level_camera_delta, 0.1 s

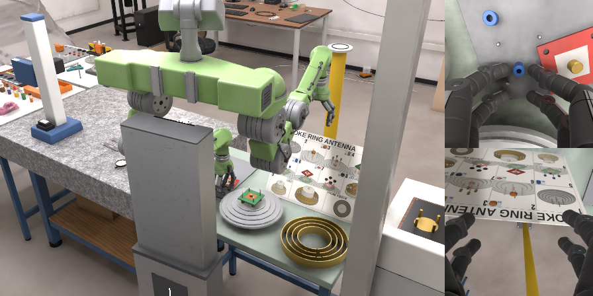R 353 794 1579, 0 100 0, -88 0 47, 100, tips 18 -58 146, 18 58 147, -18 58 147, -18 -58 147. L -20 1115 1564, 0 100 0, 72 0 70, 18, tips 18 17 146, 18 -17 146, -18 -18 146, -18 17 146. Base. Camera 1139, -1 50 86, 100 2 0

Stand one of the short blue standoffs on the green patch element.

R500500500500500500501t500500501i500500500m500500500r500500500 L500500500500500500493t500497500i500504500m500504500r500496500 B500500500
